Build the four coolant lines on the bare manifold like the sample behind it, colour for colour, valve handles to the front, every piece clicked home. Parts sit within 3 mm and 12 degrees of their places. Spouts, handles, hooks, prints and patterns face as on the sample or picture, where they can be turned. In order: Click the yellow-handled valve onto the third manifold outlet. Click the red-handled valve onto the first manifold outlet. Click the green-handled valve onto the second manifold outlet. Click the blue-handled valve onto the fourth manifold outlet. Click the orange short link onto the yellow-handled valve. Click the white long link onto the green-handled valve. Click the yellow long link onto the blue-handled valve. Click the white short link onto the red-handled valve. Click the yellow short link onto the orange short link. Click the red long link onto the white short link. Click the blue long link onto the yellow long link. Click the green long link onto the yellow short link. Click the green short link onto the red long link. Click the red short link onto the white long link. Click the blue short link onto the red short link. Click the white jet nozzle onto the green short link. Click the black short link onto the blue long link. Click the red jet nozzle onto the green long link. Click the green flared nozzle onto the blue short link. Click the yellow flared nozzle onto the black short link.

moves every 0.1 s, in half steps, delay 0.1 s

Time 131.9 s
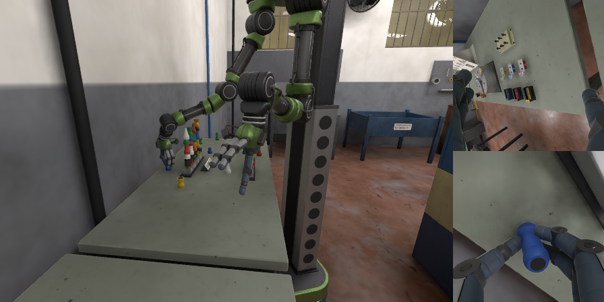C517 R419606539511599490572485432012t500485644i512515646m488515646e499511559 L502554376459570441540571557126t500575645i512426647m488426647e566523467

Rt500522489m500481492
hold
R502490501
R502476501
R504450493500498500500
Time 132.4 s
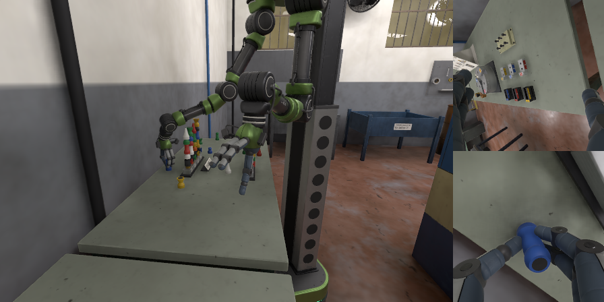C517 R419606539511599490572485432012t500486644i512515646m488515646e499511559 L503553376459570441540572557126t500575645i512426647m488426647e566523467

R506422476500496500500
R510400454500492500500
R519390429498488499500
R530388410498482499500
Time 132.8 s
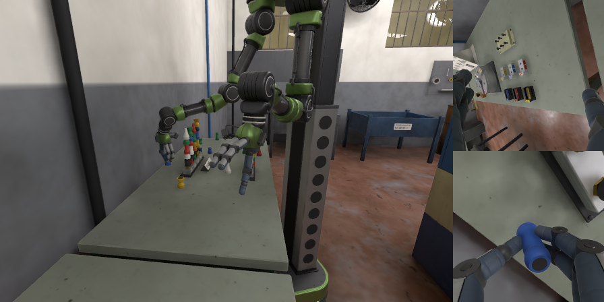C517 R420595536511599490573485433012t500486644i512515646m488515646e504513560 L502553376459570441540572557126t500575645i512426647m488426647e566523467

R544392401498478499500
R561398403498476499500
R580406410498474499500
R601416426498474499500
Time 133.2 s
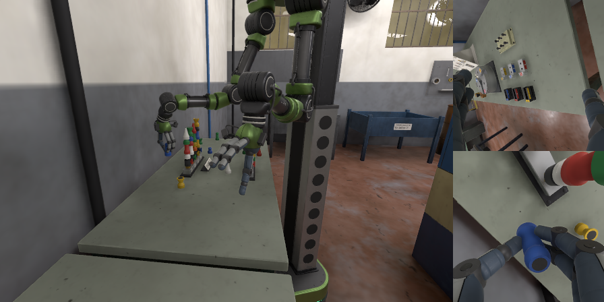C517 R426578521512599491580485442012t500486644i512515646m488515646e509515557 L502554376459570441540571557126t500575645i512426647m488426647e566523467

R620426442498474499500
R635438461498476499500
R644448477498476499500
R650458492498478499500
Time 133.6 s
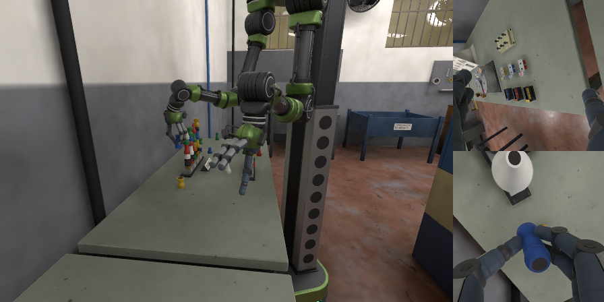C517 R447564509513599492588485456012t500486644i512515646m488515646e524520560 L503554376459570441540571557126t500575645i512426647m488426647e566523467

R652468506499480497500
R653476518499482497500
R653482527499484497500
R652486533498484499500
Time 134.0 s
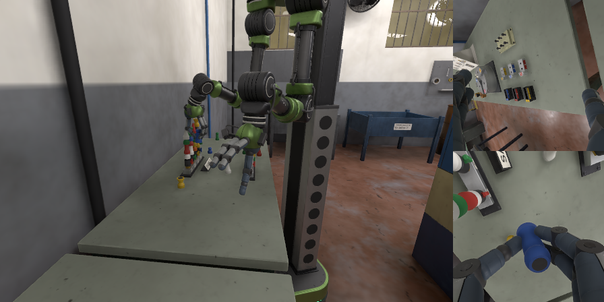C517 R468559509514599493592485465012t500486644i512515646m488515646e535522567 L503554376459570441540571557126t500575645i512426647m488426647e566523467

R653488538498486499500t500521490m500480491
R645490541499486497500
R635494540499488497500
R611496534499490497500
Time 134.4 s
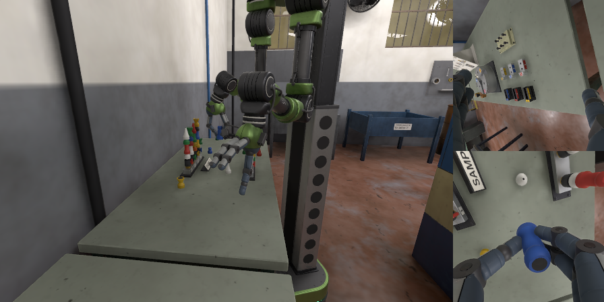C517 R493556514514599494595484473012t500486644i512515646m488515646e547522583 L503554376459570441540572557126t500575645i512426647m488426647e566523467

R583498527
R553498518
hold
hold
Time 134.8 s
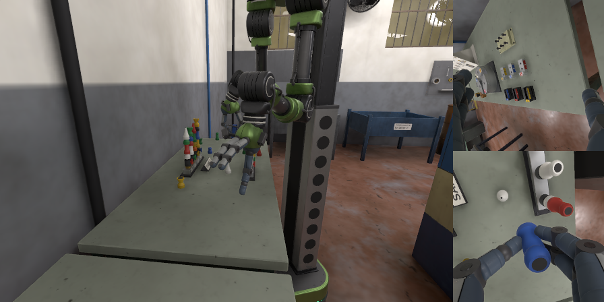C517 R508556519515599494596484477012t500486644i512515646m488515646e551520595 L503553376459570441540572557126t500575645i512426647m488426647e566523467

hold
hold
B499499500
B496494500
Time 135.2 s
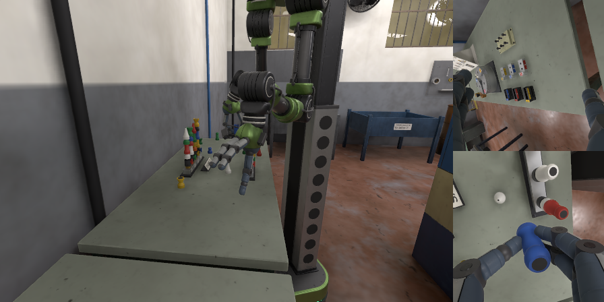C517 R510556520516599494596483477012t500486644i512515646m488515646e551520596 L503554376459570441540571557126t500575645i512426647m488426647e566523467

B488485500
B480473500
B472463500
B466456500
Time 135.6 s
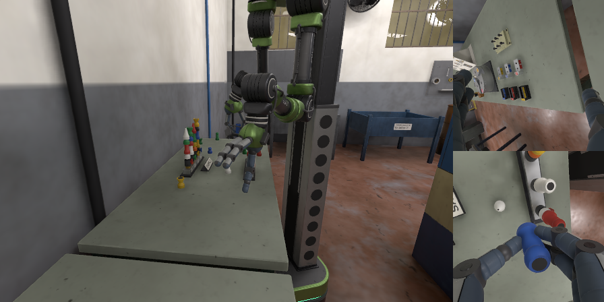C517 R513556527516599494596483477012t500486644i512515646m488515646e554520603 L506554383460570442540571558126t500575645i512426647m488426647e569523474

B462451500
B461449500
B463451501
B466456501
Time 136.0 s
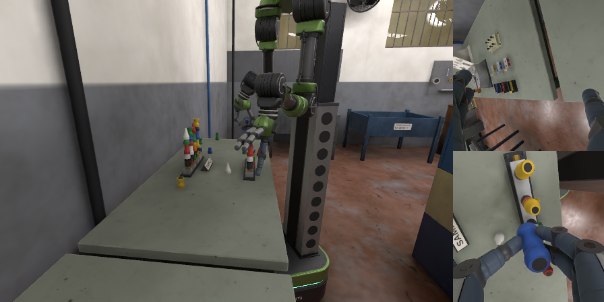C517 R525556553516599494596483478012t500486644i512515646m488515646e565520626 L518553409459570441540572557126t500575645i512426647m488426647e580523497

R498500495 B471462500
B478471500
B486481500
hold
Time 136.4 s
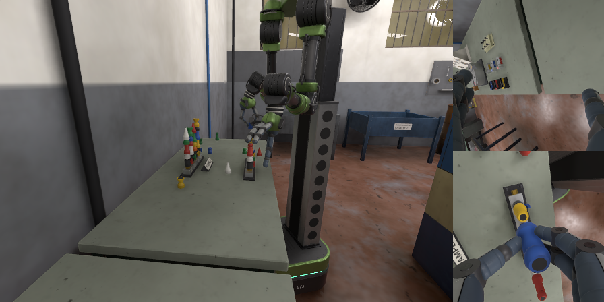C517 R533556570516599493596483478012t500486644i512515646m488515646e574520644 L526553426459570441540572557126t500575645i512426647m488426647e589523516

hold
Rt500520491i500480491
hold
hold
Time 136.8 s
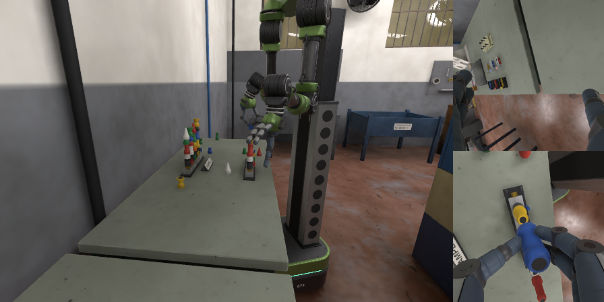C517 R533556569516599494596483478012t500486644i512515646m488515646e574520646 L526554426460570441540571557126t500575645i512426647m488426647e589523518

hold
hold
hold
hold
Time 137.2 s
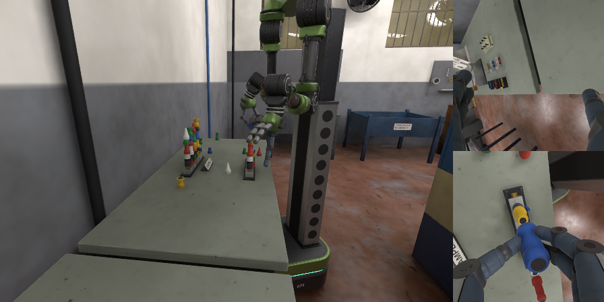C517 R533556571516599494596483478012t500485644i512515646m488515646e575520646 L526553427459570441540572557126t500575645i512426647m488426647e590523518

hold
R501518498
R501534498502500501500
R502546501
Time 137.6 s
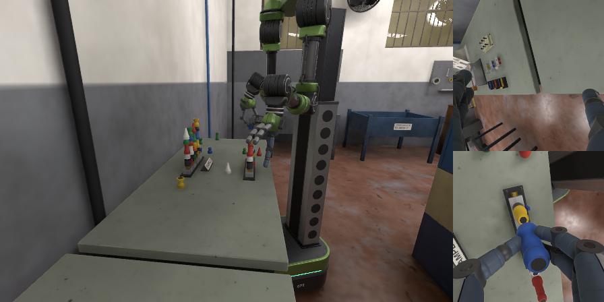C517 R533557570516599494596483478012t500485644i512515646m488515646e575520646 L526554426460570441540571557126t500575645i512426647m488426647e590523518

R502548501501500503500
R502546501501500503500
R503542499
R501534498
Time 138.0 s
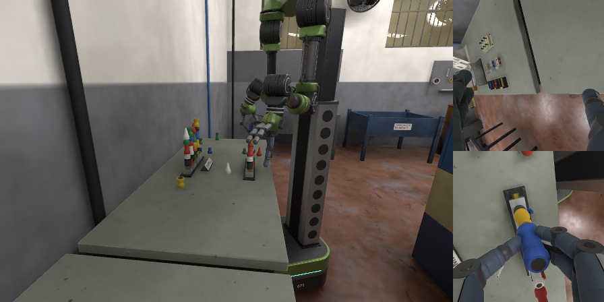C517 R533565570515599495596484477012t500485644i512515646m488515646e575520647 L526553426460570441540572557126t500575645i512426647m488426647e590523518

R501528498
R502528501
R502532501
R501534503
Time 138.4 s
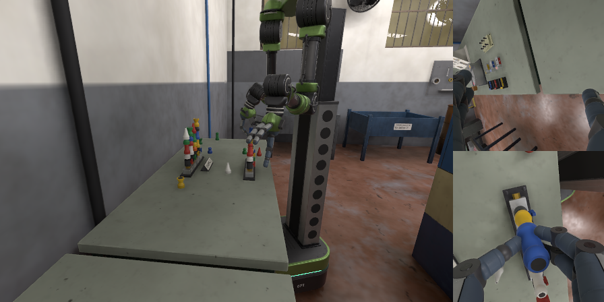C517 R533570569515599495596485477012t500485644i512515646m488515646e575519647 L526554426460570441540571557126t500575645i512426647m488426647e590523518

R501534503
R501532503
R501536503t500523489i500482493m500482492
R501536503
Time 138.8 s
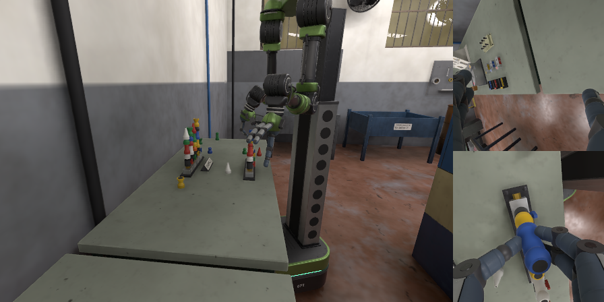C517 R533573569514599495596485478012t500486644i512516645m488515646e575519648 L527553426459570441540572557126t500575645i512426647m488426647e590522518

hold
R500522504
R502510505
R502502505
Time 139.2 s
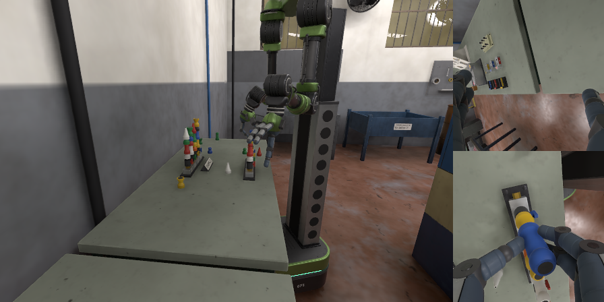C517 R533574569515599494596484478013t500489642i512519647m488518646e575519648 L527554426459570441540572557126t500575645i512426647m488426647e590523518

R502496505
R503494504
hold
hold
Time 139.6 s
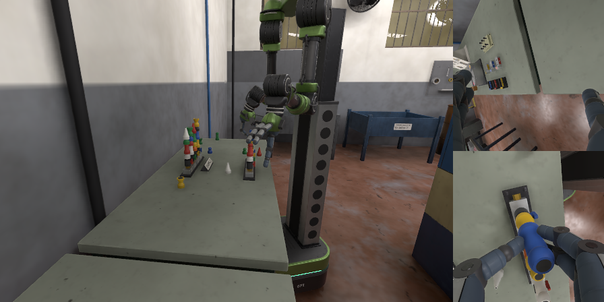C517 R533573570515599495596484477012t500488643i512518647m488517646e575520648 L526554426460570441540572557126t500575645i512426647m488426647e590523518

hold
R501498503t500510495i500489496m500490496
R498498504t500501500i500501500m500501500
Rt500499500i500502500m500502500
Rt500497500i500503500m500503500
